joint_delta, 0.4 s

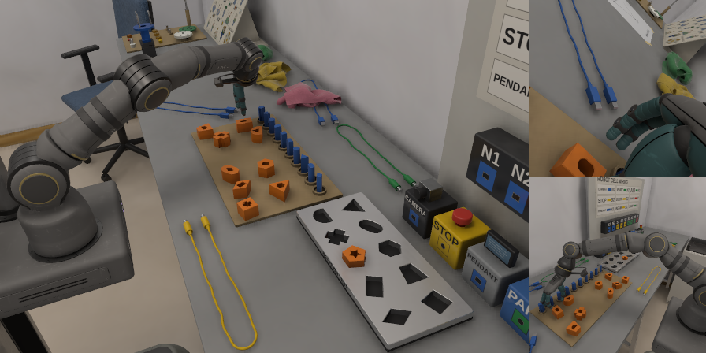R joints -3 56 39 56 0 54 -59, 555 305 81, -1 0 -100, 16 99 0, 38, tips 13 14 104, 20 64 106, 5 65 105. Torso joints 526. Base. Camera 248 -823 635, 25 79 -56, 93 -35 -7

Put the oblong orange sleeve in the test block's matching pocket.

R502519498515498467484499t500500500i500500500m500500500 B500500500
